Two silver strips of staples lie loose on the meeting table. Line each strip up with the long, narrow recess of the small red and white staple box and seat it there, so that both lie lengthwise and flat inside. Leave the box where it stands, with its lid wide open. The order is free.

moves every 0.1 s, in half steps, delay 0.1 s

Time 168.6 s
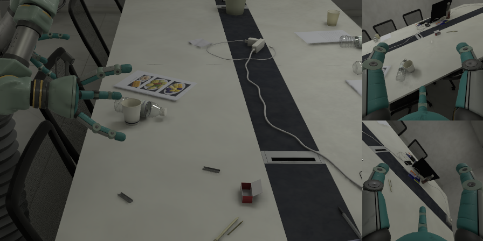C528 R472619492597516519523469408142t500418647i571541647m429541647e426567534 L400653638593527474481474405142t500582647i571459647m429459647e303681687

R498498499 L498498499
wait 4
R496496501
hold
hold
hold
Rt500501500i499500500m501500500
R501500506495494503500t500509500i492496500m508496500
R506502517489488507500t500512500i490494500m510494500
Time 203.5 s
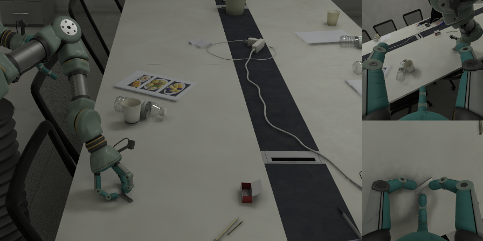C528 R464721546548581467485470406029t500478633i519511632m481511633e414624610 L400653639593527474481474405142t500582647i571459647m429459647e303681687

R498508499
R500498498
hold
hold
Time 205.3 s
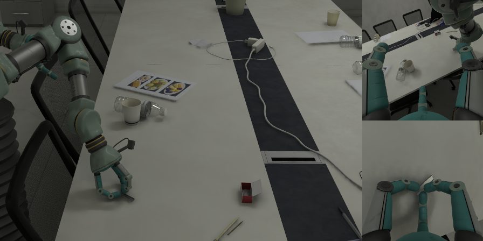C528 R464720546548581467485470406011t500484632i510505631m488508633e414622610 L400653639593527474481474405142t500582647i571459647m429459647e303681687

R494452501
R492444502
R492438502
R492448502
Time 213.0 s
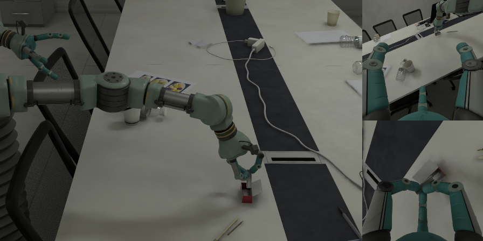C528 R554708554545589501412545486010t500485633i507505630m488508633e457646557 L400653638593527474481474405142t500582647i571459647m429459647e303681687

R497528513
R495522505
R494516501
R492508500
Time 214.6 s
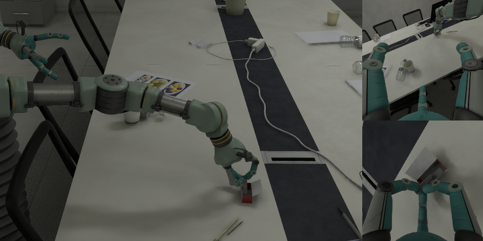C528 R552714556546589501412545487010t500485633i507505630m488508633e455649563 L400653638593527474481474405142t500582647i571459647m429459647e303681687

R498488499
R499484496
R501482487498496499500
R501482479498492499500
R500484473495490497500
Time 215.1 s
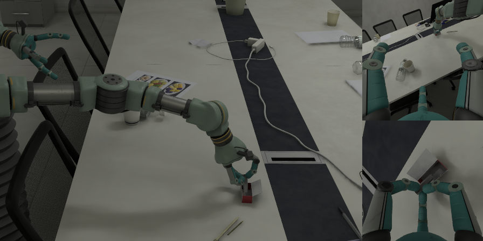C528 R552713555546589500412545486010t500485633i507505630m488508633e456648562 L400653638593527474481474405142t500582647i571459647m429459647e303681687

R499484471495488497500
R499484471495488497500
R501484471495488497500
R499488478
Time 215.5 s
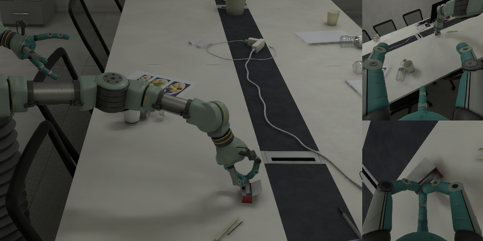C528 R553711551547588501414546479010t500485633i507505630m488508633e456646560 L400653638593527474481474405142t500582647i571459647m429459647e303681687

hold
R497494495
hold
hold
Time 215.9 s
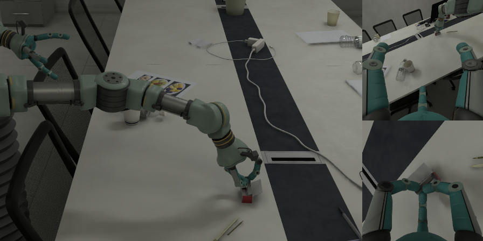C528 R553710549547588502415546476010t500485633i507505630m488508633e457646560 L400653638593527474481474405142t500582647i571459647m429459647e303681687

hold
R496498499500500502500
R498500499501502504500
R498500499501504506500
R498502499503506505500
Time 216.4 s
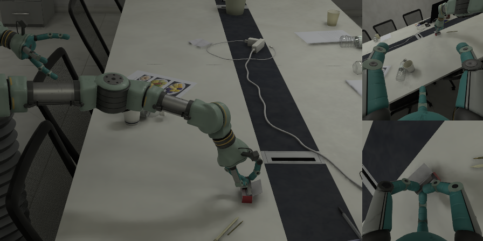C528 R554710549546589501414545477010t500485633i507505630m488508633e457647557 L400653639593527474481474405142t500582647i571459647m429459647e303681687

R498502500503506505500
R498502499503506505500
R498506499501504506500
R496510499
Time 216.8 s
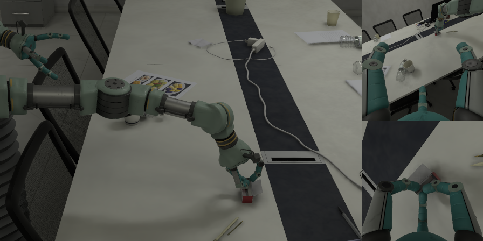C528 R554711549543590501412543481010t500485633i507505630m488508633e458648552 L400653638593527474481474405142t500582647i571459647m429459647e303681687

R496512499
R494510499
R494508499
R492506500
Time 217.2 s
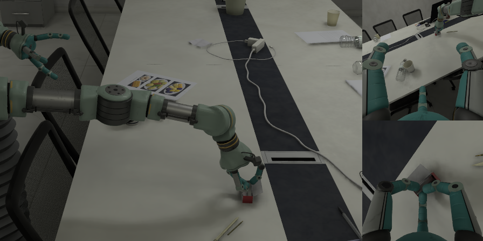C528 R554714549542591501411542481010t500485633i507505630m488508633e459650548 L400653638593527474481474405142t500582647i571459647m429459647e303681687

hold
hold
hold
R494496499
hold
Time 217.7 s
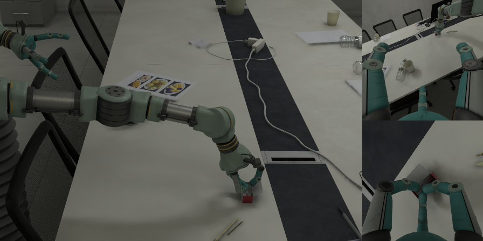C528 R554715549542591501411542481010t500485633i507505630m488508633e459651548 L400653638593527474481474405142t500582647i571459647m429459647e303681687

hold
hold
hold
R491496498
hold
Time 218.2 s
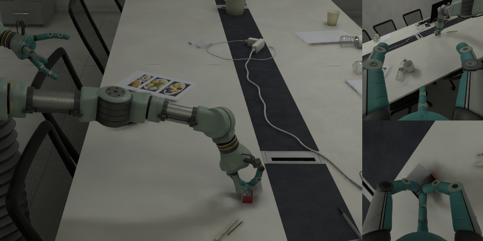C528 R554715549542591501411542481010t500485633i507505630m488508633e459651547 L400653638593527474481474405142t500582647i571459647m429459647e303681687

R492494500
hold
hold
hold
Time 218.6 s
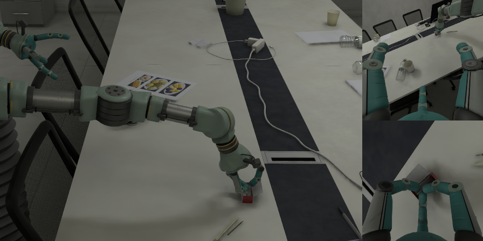C528 R554715548542591501411542481010t500485633i507505630m488508633e459650548 L400653638593527474481474405142t500582647i571459647m429459647e303681687

hold
hold
R492496500
R490494500
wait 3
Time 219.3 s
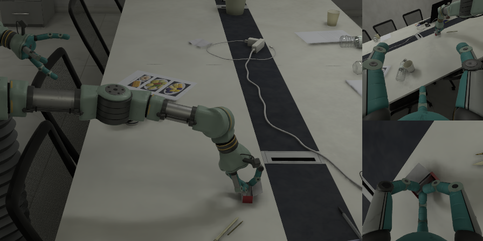C528 R554715549542591501411542481010t500485633i507505630m488508633e459650551 L400653638593527474481474405142t500582647i571459647m429459647e303681687

hold
R494496499
hold
hold
R496496499
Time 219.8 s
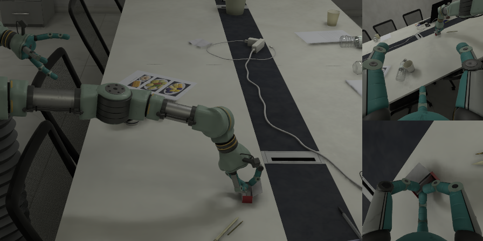C528 R553715549542591501411542481010t500485633i507505630m488508633e459650551 L400653638593527474481474405142t500582647i571459647m429459647e303681687

hold
hold
hold
hold
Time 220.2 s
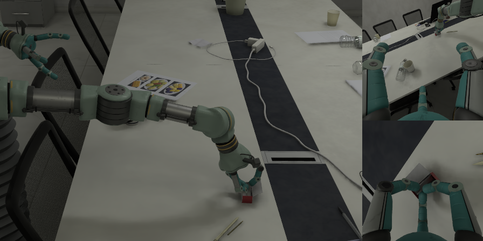C528 R554715549542591501411542481010t500485633i507505630m488508633e459650549 L400653638593527474481474405142t500582647i571459647m429459647e303681687

Rm501497498
Rt500501499m501499499
Rt500499500i501500500m499500500
Rt500497500i502501500m498501500
Rt500496500i504502500m497502500
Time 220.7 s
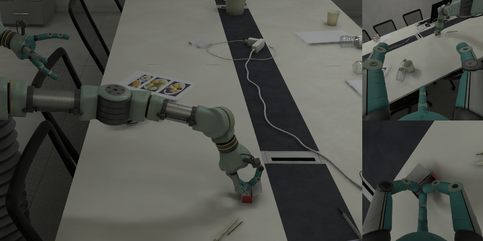C528 R554715549542591501411542481010t500484633i508505630m487508633e459650549 L400653638593527474481474405142t500582647i571459647m429459647e303681687

Rt500495500i508505501m495503500
Ri508505502
hold
Ri504502501
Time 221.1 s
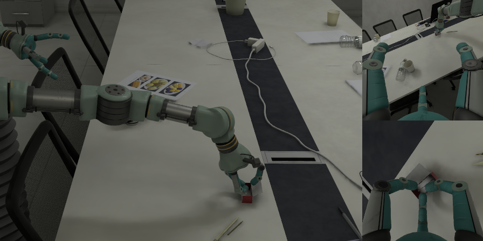C528 R554715549542591501411542481023t500479633i515509632m483510633e459650549 L400653638593527474481474405142t500582647i571459647m429459647e303681687

hold
hold
hold
R494476499
R492450500
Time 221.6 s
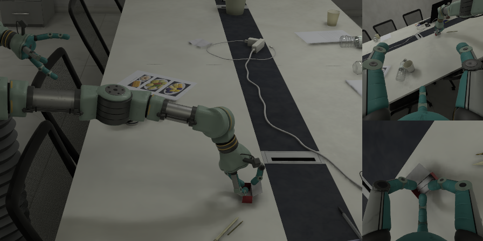C528 R554715549542591501411542481026t500479633i518510632m482511633e459650550 L400653638593527474481474405142t500582647i571459647m429459647e303681687

R489414498501500496500
R483386498503498493500e485418574
R474380496503498487500e479400583
R466390494505498485500e470402581
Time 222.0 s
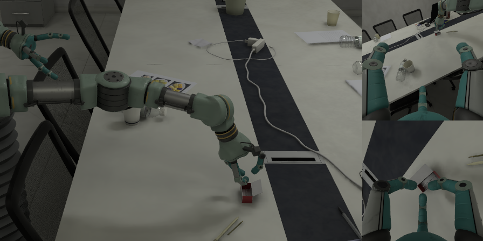C528 R553700548545589503413545481026t500479633i518510632m482511633e457639560 L400653639593527474481474405142t500582647i571459647m429459647e303681687

R463420492504498483500
R467448491503498485500
R476472493
hold
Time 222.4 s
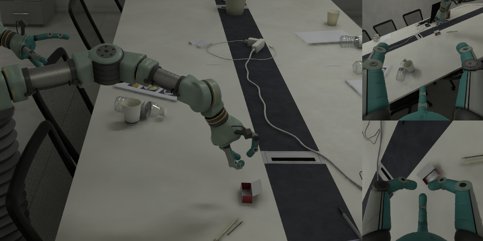C528 R548690547552585505417552481026t500479633i518510632m482511633e453628569 L400653639593527474481474405142t500582647i571459647m429459647e303681687

hold
hold
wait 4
R500498500
hold
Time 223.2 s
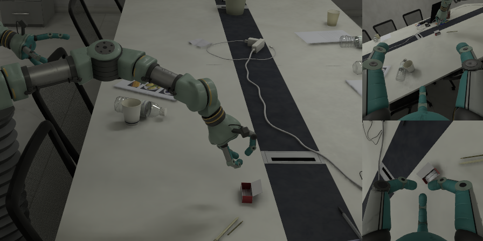C528 R548690547553585505417553481026t500479633i518510632m482511633e452627570 L400653638593527474481474405142t500582647i571459647m429459647e303681687

hold
R498496499
hold
hold
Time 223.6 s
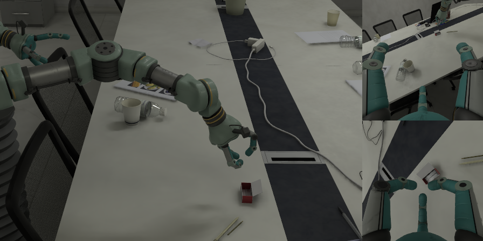C528 R548690547553585505417553481026t500479633i518510632m482511633e452628570 L400653638593527474481474405142t500582647i571459647m429459647e303681687

hold
hold
hold
hold
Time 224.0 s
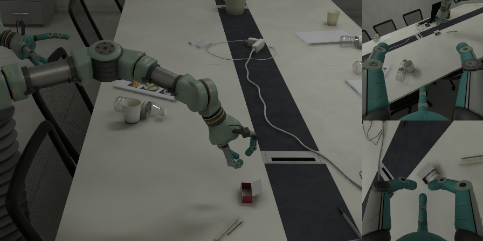C528 R548690547553585505417553481026t500479633i518510632m482511633e452627570 L400653638593527474481474405142t500582647i571459647m429459647e303681687

hold
hold
hold
hold
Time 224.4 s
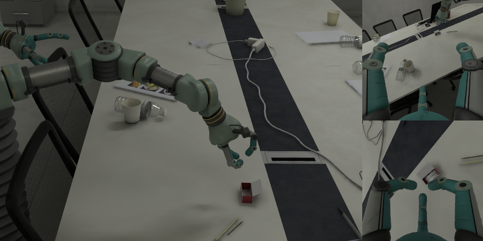C528 R548690547553585505417553481026t500479633i518510632m482511633e452627570 L400653638593527474481474405142t500582647i571459647m429459647e303681687

done
